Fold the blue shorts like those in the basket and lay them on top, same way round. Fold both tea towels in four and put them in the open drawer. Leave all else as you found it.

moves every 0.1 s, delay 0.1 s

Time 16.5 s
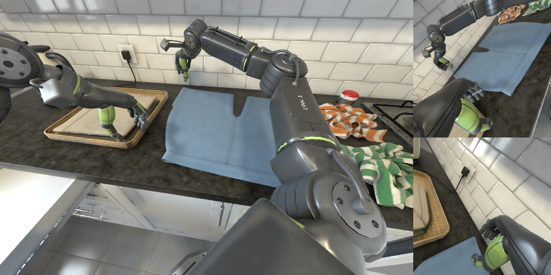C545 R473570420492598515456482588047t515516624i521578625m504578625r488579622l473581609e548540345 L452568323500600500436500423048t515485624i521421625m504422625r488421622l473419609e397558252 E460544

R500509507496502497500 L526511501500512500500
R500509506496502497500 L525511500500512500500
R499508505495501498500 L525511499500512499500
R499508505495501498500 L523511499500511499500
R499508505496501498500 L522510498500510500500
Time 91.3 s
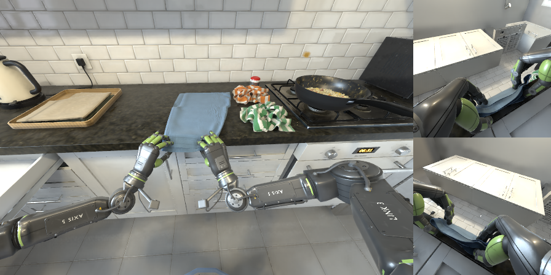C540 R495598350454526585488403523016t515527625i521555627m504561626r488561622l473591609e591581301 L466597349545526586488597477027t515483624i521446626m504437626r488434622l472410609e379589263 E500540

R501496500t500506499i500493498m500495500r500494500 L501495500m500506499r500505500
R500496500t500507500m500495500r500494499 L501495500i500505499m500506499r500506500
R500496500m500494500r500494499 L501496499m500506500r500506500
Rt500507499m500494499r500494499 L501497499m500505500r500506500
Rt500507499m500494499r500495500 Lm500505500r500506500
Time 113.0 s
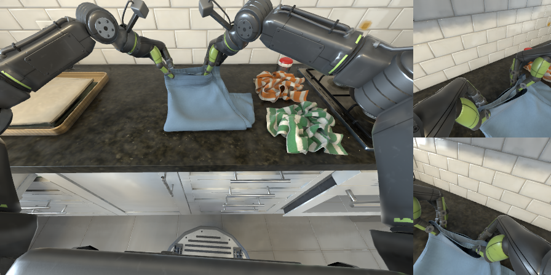C551 R499566377458591499492498600000t513536625i520550625m504552626r487547622l472586610e582536305 L470566376548587496484504401001t516470624i521454624m507455625r488457619l472412610e394545296 E503550

R501514511492500500500 L500514510492500500500
R501514510493500499500 L500513509493500500500
R501513509494500499500 L500513508493500500500
R501513507494500500500 L501513507494500500500
R501513506494500500500 L501512507494500500500
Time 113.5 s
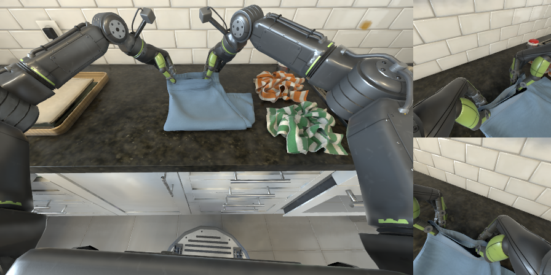C551 R499575383458590484491513599000t513536625i520550625m504552626r487547622l472586610e571542309 L470575382549585482484488402001t516470624i521454624m507455625r488457619l472412610e402548303 E503550

R501511506495501500500 L501511506495499500500
R501506503497501500500 L501506503497499500500
R501501500499500500500
hold
hold
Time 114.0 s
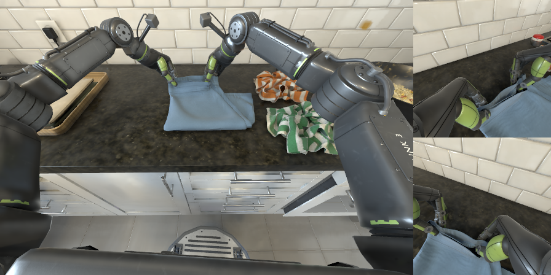C551 R499579385458589479491519598000t513536625i520550625m504552626r487547622l472586610e567544310 L470579383549584478485483403001t516470624i521454624m507455625r488457619l472412610e404549305 E503550

hold
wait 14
L501499499500501500500
hold
hold
hold
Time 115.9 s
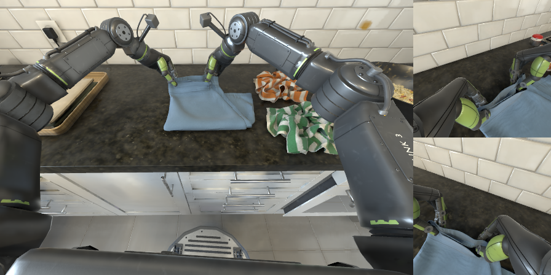C551 R499579385458589479491519598000t513536625i520550626m504552626r487547622l472586610e567544310 L470579383549584477484483403001t516470624i521454624m507455625r488457619l472412610e405549305 E503550

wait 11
R501500499t506533485i499483492m501491495r500502500l500498500 L501500498t502471488i498514493m498506496r500498501
R501502499t504516493i500497498m500502498r499510501l500495500e499499500 L501502499t501484495i500500499m497495499r499493501l500507501
R501504499t502496499i501513500m500513499r500515500l500489500 L500504499t499499500i501485502m498484501r499478502l502514500
R501503499t502488500i500517500m500512499r500517501 L501504499t499506501i500478501m499482501r498478502l502514499
R501503499t502485501i500517499m500514500r501510499l500494500 L501502500t498510502i499479500m499486500r499487501l500507498
R501501500i500510499m500507500r500508499l501496499 L501500501t499507501i499488499m499489500r501495500l499499499
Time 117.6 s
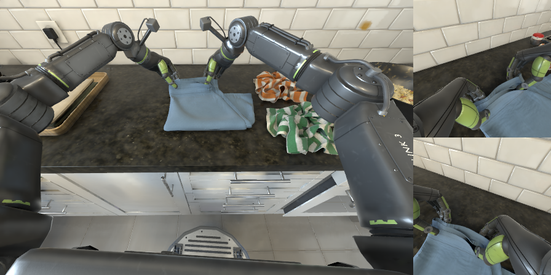C551 R499581385458589480491519598019t515530624i521564626m504564625r487564623l472575610e568544310 L470581383549584477484483403019t516472624i522437626m505438625r487436622l473427610e404550305 E503550

R501500502t500496500i500503499 L501500502i500497500m499494500r501496500l499501500
R500499505t499500500i500499500r500503500l500499500 L500499504i500501500
R499499507 L500499507r500497500
R500499509t500502500i500501500r500497500l500496500 L500499510i500501500
R501499511t500506499i500499500m500499500r500496500 L500499511
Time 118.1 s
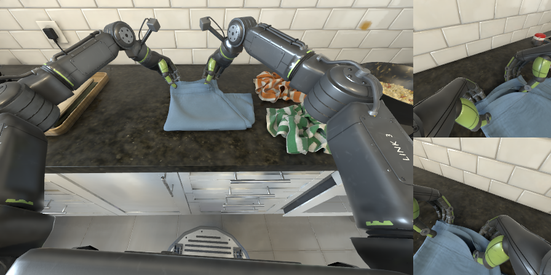C551 R499581388459589479491519598030t515524624i521570625m504569625r488570622l472572609e564545310 L469581387549584477484483403031t515476625i521430625m504430625r488431622l472428610e407551306 E503550

R501499512t501509499i500498500m500498500 L501498512
R500498512t500507499 L501498512
R501498511t500495501i500500501m500501501r500504500l500504500 L501498512
R501499507i500501500r500504500 L500498512
R501499503i500501500l500503500 L500497511
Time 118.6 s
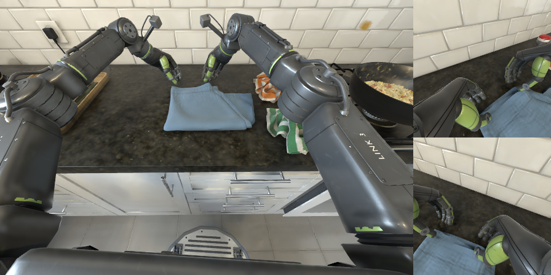C551 R499581395458588479491519598025t515529624i521569626m504568625r487568622l473570609e550545310 L469581394549584477484483403031t515476625i521431625m504430625r488430622l472428610e415550310 E503550

R501499500 L501497506
hold
hold
hold
hold
R503488495502500500500t500495500i500505500m500505500r500505500l500505500 L500489496502500500500t500506500i500494500m500494500r500494500l500494500
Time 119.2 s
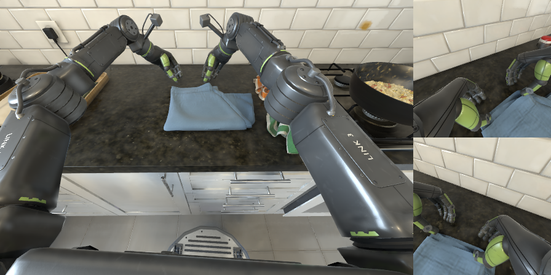C551 R498581397458589480491518598030t515524625i521569625m504569626r487570622l472572609e543544310 L469581397549584477484483403031t515476625i521431625m504430625r488430622l472428610e419550312 E503550

R505477493503500500500t500483500i500517500m500515500r500513501l500517500 L500478494503500500500t500518500i500482500m500484500r500487501l500482499e493489496
R508473491504500500500t500472500i500528500m500523500r500523501l499523498 L500474493504500500500t500528500i500471500m500472500r500478501l499474496
R507475491505500500500t500469499i500527500m500530500r500526500l500522494 L500477492504500501500t501527499i500472499m500475501r500470500l500477493
R508481492504501498500t500480498m500523499r500520499l501513495 L499482493505502502500t500519498m500480500r500478499l501486494
R508488491502502496500t500490498i500508498r500512499l500509495 L500488493505507505500i500493498m500490499r500488498l501493496
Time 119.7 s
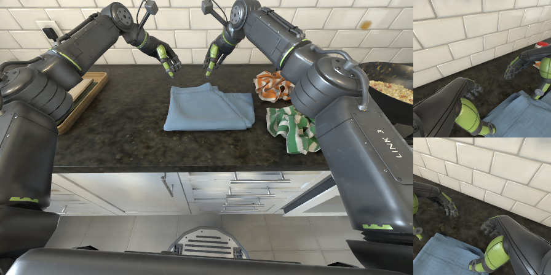C551 R501571394459590485492512599083t515497625i521597626m504594626r487593623l472595607e557540310 L468571395549585482484488402085t515503625i521401626m504404626r488406623l471403606e415545310 E503550

R509491491501502494500m500504499r500507499 L500491493505510507500r500496499
R511492491500502493500e506488497 L502492492505511508500
R512492490501503492500e508486496 L502492492505512509500i500499500
R513492490501503491500 L501492491505512509500l499498499
R513493490501503492500 L501493491505512509500
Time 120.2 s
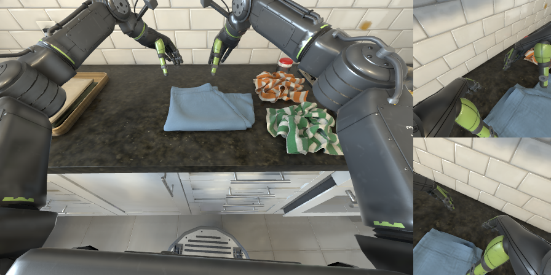C551 R506567390469595489497510599096t515487623i521601626m504606625r487607621l473601604e564534308 L468567391534593483468495406096t515512623i521394624m504394625r488393622l473398603e415542309 E503550

R513494490501503492500 L501494492506513509500
R515495491501503491500 L501494492506512509500
R514495491501503492500 L501495492505511508500
R514496491501503493500 L501497492505511508500
R514497492501503493500 L501497493505511508500
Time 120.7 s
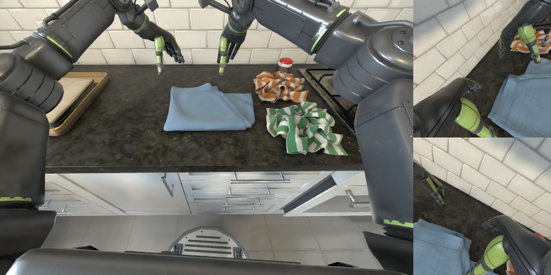C551 R514564386484598493505508600096t515487623i521601626m504606625r487607621l473601604e568529306 L467565388514598487448497415096t515512623i521394624m504394625r488393622l472396602e415539309 E503550

R513498493500502493500 L500497494504509507500
R512498493500502494500 L501498494504509506500
R511498493501502494500 L501498494504508506500
R511498494501502495500 L501498495503507505500
R508499496500501496500 L501499496502505503500
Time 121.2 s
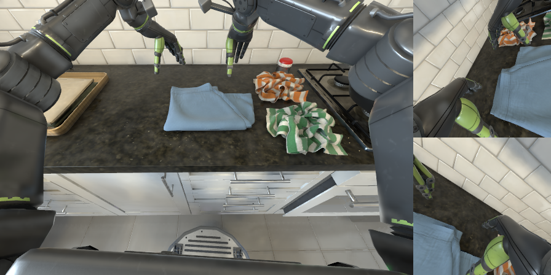C551 R521564383497600495510506599096t515487623i521601626m504606625r487607621l473601604e572526304 L466564385499600494433495426096t515512623i521394624m504394625r488393622l472396602e415538308 E503550

R504499498
R501499499500500500500
L500499499500500500500
hold
B495500500
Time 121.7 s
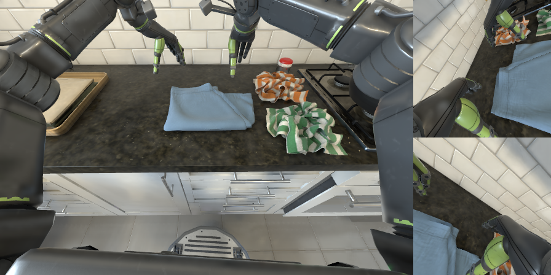C551 R523564382500600495512505599096t515487623i521601626m504606625r487607621l473601604e572526304 L466564385497600496430495429096t515512623i521394624m504394625r488393622l472396602e415538308 E503550

B485500500
B472501500
L500495493 B460501500
B451501500
B443501500
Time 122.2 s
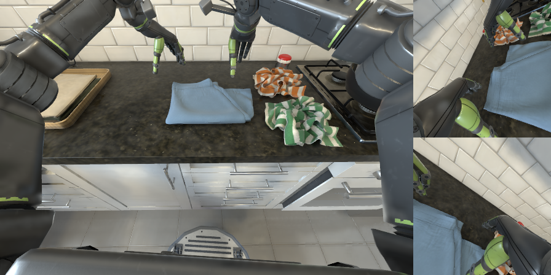C551 R523564381500600494512506599096t515487623i521601626m504606625r487607621l473601604e573525302 L466564383496600496430495429096t515512623i521394624m504394625r488393622l472396602e414538306 E503550

B440501500
B439501500
R501501501 B441502500
B447502500
B454501500
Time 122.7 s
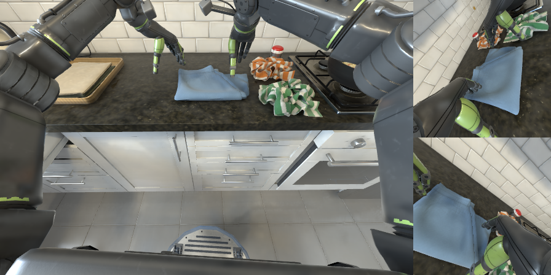C550 R523563382500600495512505599096t515487623i521601626m504606625r487607621l473601604e572526302 L466564385497600496430495429096t515512623i521394624m504394625r488393622l472396602e415538307 E503550

B464500500
B477500500
B490500500
hold
hold
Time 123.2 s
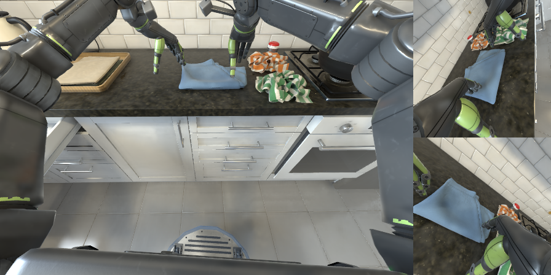C550 R523563383500600495512505599096t515487623i521601626m504606625r487607621l473601604e572526306 L466564385497600496430495429096t515512623i521394624m504394625r488393622l472396602e415538310 E503550

hold
hold
hold
hold
hold
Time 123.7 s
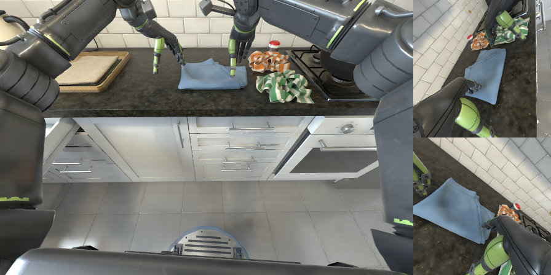C551 R523564382500600495512505599096t515487623i521601626m504606625r487607621l473601604e573525304 L466564384497600496430495429096t515512623i521394624m504394625r488393622l472396602e415538309 E503550

hold
hold
hold
E497489
E492471
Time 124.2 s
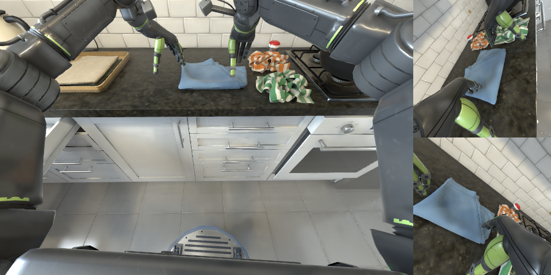C551 R523564382500600494512506599096t515487623i521601626m504606625r487607621l473601604e572526304 L466564385497600496430495429096t515512623i521394624m504394625r488393622l472396602e415538308 E503550

E488458
E489463
hold
hold
hold
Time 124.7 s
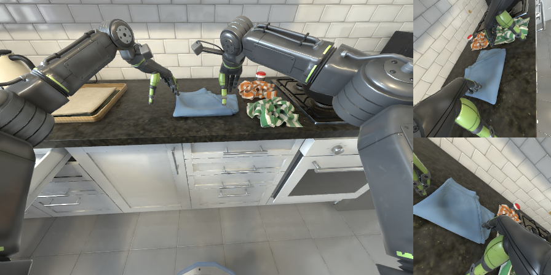C541 R516567382500600495507505600096t515487623i521601626m504606625r487607621l473601604e569529306 L459567381497600496434495425096t515512623i521394624m504394625r488393622l472396602e411541303 E500541

hold
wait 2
R501500499
R503504500 L502503499
R504508501 L503508500
R505511501 L503512500
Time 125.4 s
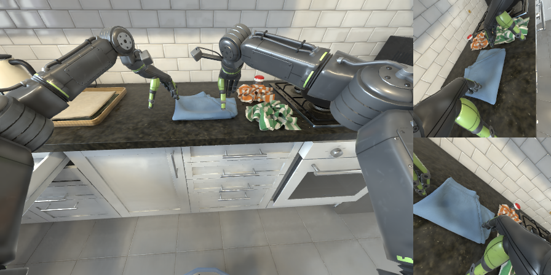C541 R516569382500600495507505600096t515487623i521601626m504606625r487607621l473601604e570530306 L459569381497600496434495425096t515512623i521394624m504394625r488393622l472396602e411543303 E500540

R505513501 L503513500
R505515501 L503514500
R505516501 L502516500
R505517501 L502517500
R503518501 L502518499500501500500
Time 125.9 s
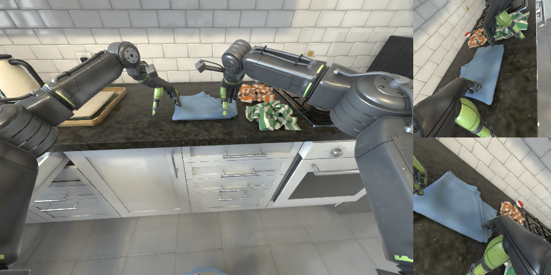C541 R519577383500600495507505600096t515487623i521601626m504606625r487607621l473601604e572534307 L460577382497600496434495425096t515512623i521394624m504394625r488393622l472396602e410546303 E500540

R502518500 L502517499
R502516500 L501517499
R501515499e501505501 L501515499
R500514499 L500514499
R500512499 L500512499
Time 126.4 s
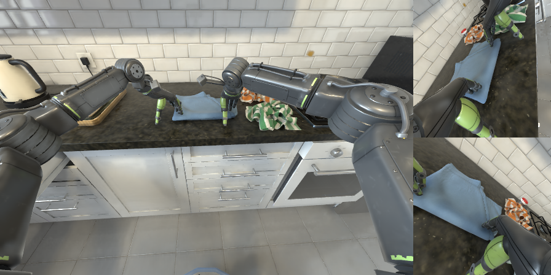C541 R519587384500600494507506600096t515487623i521601626m504606625r487607621l473601604e574538308 L461587382497600496433495426096t515512623i521394624m504394625r488393622l472396602e409552303 E500540

R501511499 L501511499
R501506499i500505498
Ri500506498 L500502499
Ri500506498
Ri500505498 L500502499
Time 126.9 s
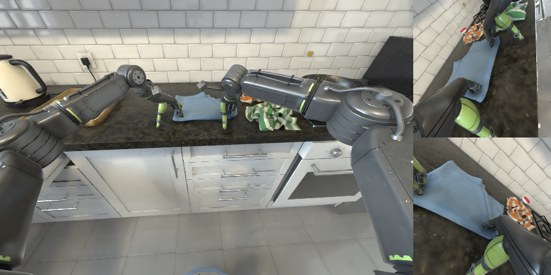C541 R519591384500600495507505600096t515487623i521604625m504607625r487607621l473601604e574540309 L461590383497600497433496426096t515512623i521394624m504394625r488393622l472396602e408554303 E500540

Ri500503499
R501501498 L500502498i500501500m500500501
R501501494500499500500 L501502495499498501500
R502500489500497500500 L502501490499495501500e494495497
R503500485499496500500m500498501 L504501484499494501500
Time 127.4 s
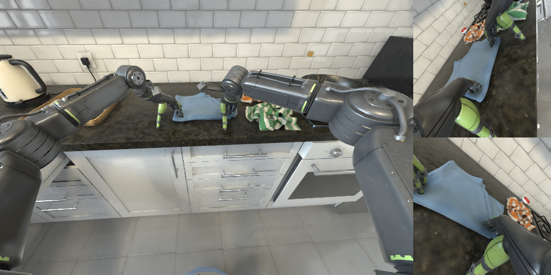C541 R519591383500600496505504600096t515487623i521609623m504608625r487607621l473601604e575540308 L461591381498600497435496424096t515512623i521393624m503393625r488393622l472396602e407554303 E500540

R504500482499497500500i500498501m500497501 L504502479499495501500i500502501
R504500480499497501500 L504502478499495501500m501502501
R503500479499496501500i500497501m500496501 L503501477499494501500
R503500479499496500500m500496501 L503502477498494501500m501503501
R504500478499496500500i501497501m500496501 L504502476498495501500m501504501
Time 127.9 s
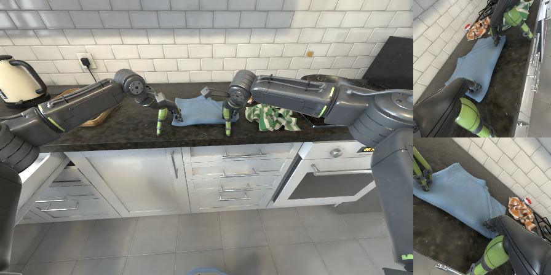C541 R521591373500600496498504600096t515488623i521608623m504608625r487607621l473601604e583540305 L463591371498600497444497418096t515512623i521394624m504391625r488393622l472396602e400553298 E500540

R504500479499497500500 L504502477498495501500i500502500
R503501480500497500500e511497493 L503502478499495500500m501505500
R503504480504498500500i500498501m500497501 L502505478503497498500e487501489
R502506480509499500500i500498501 L500508479508499495500m501505500e479505482
R501507483512500500500i500497501 L499509483510500494500m501505501
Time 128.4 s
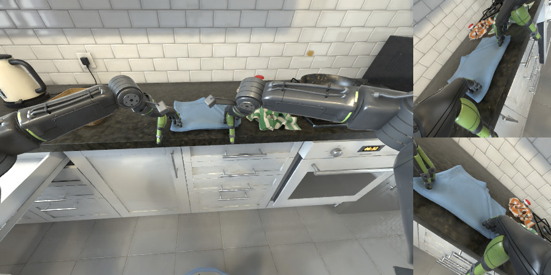C541 R522592363500600502493498600096t515488623i522607624m504607626r487607621l472601604e591538301 L464591360501600502450502413096t515512623i521395624m504393625r488393622l472396602e393552293 E500540

R501508487513500501500 L499509487511500494500i500503501
R501509489513500501500m499497500 L500509489511500493500i500505502
R501509489513500501500 L501509490510500493500i500506502
R501509490513500501500m499498500 L500510490510500494500i500507502
R501509491513500501500 L500510490511500494500i500507502
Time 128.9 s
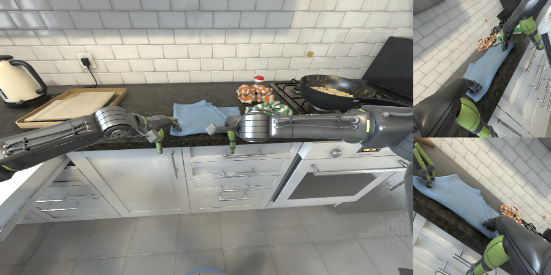C541 R523596358498596528493472596096t515487623i521606624m504605626r487607621l472601604e598542299 L465596356514596524452528417096t515512623i521397625m504394625r488393622l472396602e383559283 E500540

R501508491513500501500i500498501 L501510491511500493500i500508502
R501509491513500501500e503513500 L501510491511500493500i500508502
R501509492513500501500e501514501 L501510491511500493500i500509502m500502501
R501508493513500501500m500498500e500516502 L501510492511500494500
R501508493513500501500i499497501e497518503 L502510493511500494500i500509502
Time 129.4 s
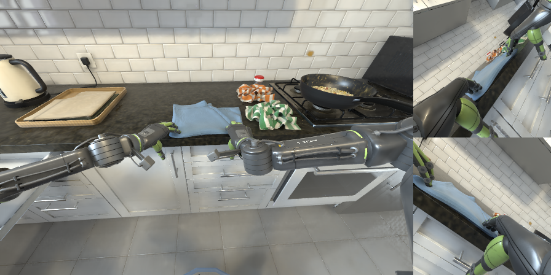C541 R523599355496586551494448585096t515487623i521606624m504606625r487607621l472601604e600549299 L466598352526585546457553426096t515512623i521398625m504395626r488393622l472396602e377568273 E500540

R501509493514501501500e497519504 L503511493511500493500i500509502m500501500
R501509494514500501500e495518504 L502510493510500493500i501510502
R500508494513500501500 L502510493511500493500
R500508494513500501500 L503510494511500494500m500501500
R501508494514500501500i500497501 L503510494511500494500e505529485
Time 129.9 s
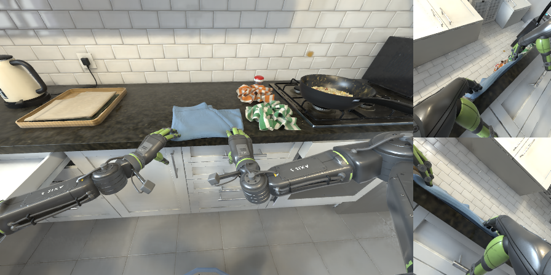C541 R523603353495569572495428569096t515487623i521606624m504607625r487607621l472601604e599558300 L467602350536568563466573441096t515512623i521399625m504395626r488393622l472396602e376582265 E500540

R501508495514500501500 L503509494511500493500e507531484
R501507496513500501500e495523500 L503509495511500493500m499500500
R501507496513500501500e497528497 L503509496511500493500
R501507497514501501500e497530496 L504508496512500493500i500509502
R501507497514501501500e499530494 L503508497512500494500
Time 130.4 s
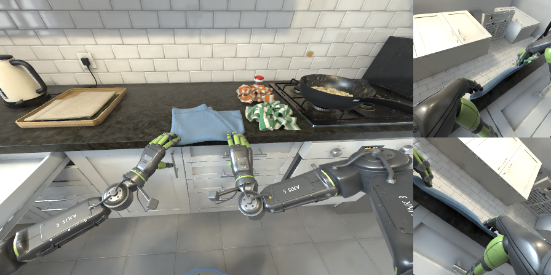C540 R523605351493548588497412548096t515487623i521606624m504606625r487607621l472601604e597570301 L469604348544547576477588459096t515512623i521403626m504394625r488393621l472396602e381600256 E500540

R501505498513500501500i501497501m500498501e499526493 L502507498510500494500i499504501
R500503499508500500500e498516496 L502505498506500496500m501500500
R500501499 Li499501500
Ri500499500 Li499500500r500502500
Li500499500
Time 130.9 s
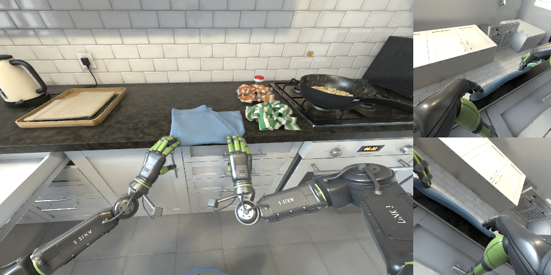C541 R523606350494534594498406534096t515487623i521604625m504605626r487607621l472601604e596581298 L470606347547534581483594471096t515512623i521407627m504394625r488392621l472396602e388611249 E500540

Li500498500
Ri500499500 Li500498499m500501500r500502501
R500500500i500498500m500499500 Li500497499
R499500501i500497501m500500499 Li500497499
Ri500496501 Li500497499
Ri500494502 Li500496499
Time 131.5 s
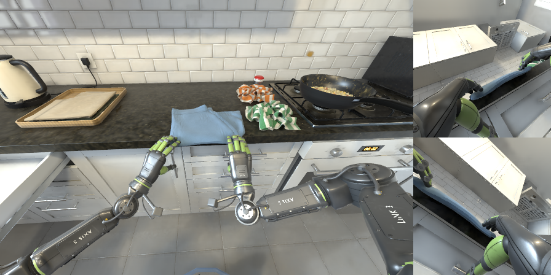C540 R523607351494534594498406534096t515487623i521604624m504605625r487607621l472602604e596581298 L470606347547534581483594470096t515512623i521403626m504394625r488393621l472396602e388611249 E500540

Ri500494502m500500501 Li500493499
Ri499493502 Li500493499r500503501
hold
Ri500493501 Lm499500500
hold
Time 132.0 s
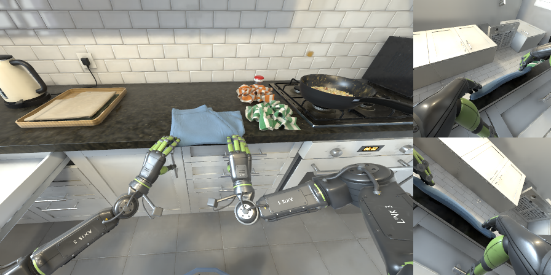C540 R523606351494534594498406534096t515487623i521601626m504606626r487607621l472602604e596581299 L470606347547534581483594470096t515512623i521395624m504394625r488393622l472396602e388611249 E500540

Ri500494501m500501499 Lr499502501
Ri500494501
Ri500493502
Ri500492502
Lr500502500
Lm501500500
Ri500494501
Rt500504501i500494501m500495500r500496500l500496502 Lt500497501i500503501m500504500r500505500l500502501
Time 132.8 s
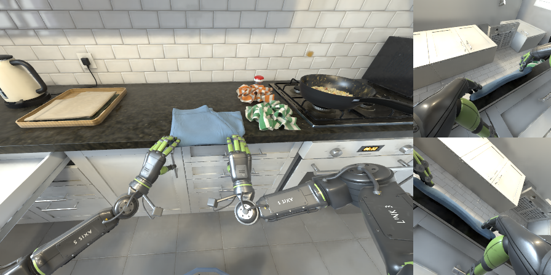C540 R523606351493534594498406534096t515487623i521597626m504607625r487607621l472602604e596581299 L470606347547534581483594471096t515512623i521396625m504394625r487393622l472396602e388611249 E500540

R501500501t500505501i500501500m500494500r500494500l500495503 L500498501t500496501i500505500m500505500r500506500l500503502
R501498501t500505501i500503499m500494500l500495502 L501497501t500496501i500504500m500505500
R501497501t500507500i500503499m500494500r500495500l500496502 L501497500t500494500m500506500r500506500
R501496501t500507500m500494500r500494500l500499501 L501497500t500494500m500506500r500506500l501503502
R500496501t500506500m500494501r500494500l500491502 L501496500t500495500m500506500r500506500l501504502
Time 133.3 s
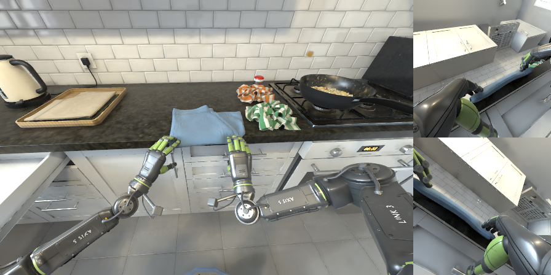C541 R523606351494534594498406534088t515496624i521600626m504599625r487599621l472595607e596580298 L470605347547534581483594470087t515505624i521405627m504401625r487399621l472399604e388611249 E500540

R500496501t500506500m500494501r500494500l500496502 L501496500t500495500i500491497m500506500r500507501
R500496500t500507500m500494500r500494500l500494501 L501496500t500494500m500506500r500507501l500502501
R500496500t500506500m500495500r500494500l500499499 L501496500m500506500r500506500l500504502
R500496501t500506500m500495500r500494500 L501496500t500495500m500505500r500505500
R501496501t500506500m500495500r500494500l499502499 L501496500t500495500m500505500r500505500l500504502
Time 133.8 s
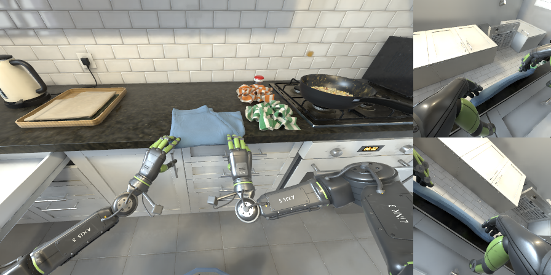C541 R523604351494534594498406534075t515506624i521600625m504591625r487589621l474583611e596580298 L470603347547534581483594470077t515497624i520400626m504409625r488408621l472405607e389611249 E500540

R501496500t500505500m500495500r500495500l499503498 L501496500t500495500m500505500r500506500l500504502
R500496500t500505500m500495500r500495500l499503498 L501496500t500495500m500505500r500505500l500504501
R500496501t500504500m500495500r500495500l499508498 L501496500t500495500m500505500r500505500l500505501
R500496501t500504500m500495500r500495500 L501496500t500496500m500505500r500505500l500504500
R501496500t500504500m500495500r500495500 L501496501t500496500m500505500r500505500l499501499
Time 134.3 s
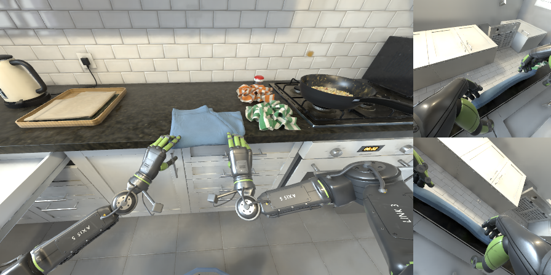C541 R523602352494534594498406534064t515513624i521600625m504584625r488581621l473586610e597579298 L471602348547534581483594470066t515489624i520400626m504416625r488415621l473415610e389611250 E500540

R501495500m500495500r500495500 L501496501t500497500m500505500r500505500l499498499
R500495501t500503500m500495500r500495500 L501496500t500497500m500505500r500505500l499497498
R500496501t500503500m500495500r500495500 L501495500t500497500m500505500r500505500l499497498
R500496501m500495500r500495500 L500495501t500497500m500505500r500505500l499497498
R500496501t500502500m500495500r500495500 L501496500t500497500m500505500r500505500l499492498
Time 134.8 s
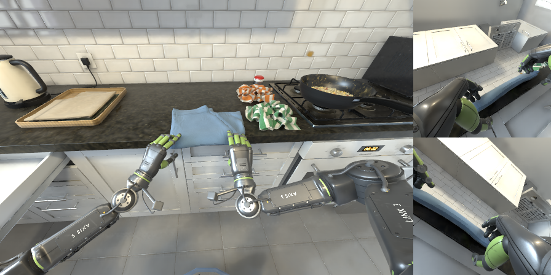C541 R523600353494535594498406534056t515518624i521600625m504577625r488573621l472590609e597578298 L471600348547534581483594470058t515485624i520400626m504423625r488422622l473418611e389611251 E500540

R500496500t500497500m500495500r500495500 L501496500t500502500m500505500r500505500
R500496500m500495500r500495500 L501496500m500505500r500505500
R500496501m500495500r500495500e499495502 L501496500m500505500r500505500
R500496501m500495500r500495500 L501496500m500505500r500505500
R500496500m500495500r500495500 L501496501m500505500r500505500
